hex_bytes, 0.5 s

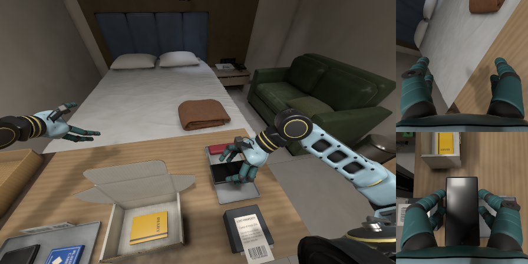R 105 395 224, -56 82 -9, -16 0 99, 56, tips 19 -36 131, 19 36 131, -19 40 131, -19 -40 131. L -435 322 376, 4 58 81, 58 65 -49, 112, tips 19 66 131, 19 -66 131, -19 -66 131, -19 66 131. Base. Camera 1369, 0 70 71, 100 0 0

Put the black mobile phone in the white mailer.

D826596978008008007F08008008008008008008007D67EC8008337EA800800800800800800000800800800800800800800800800800800800800800800
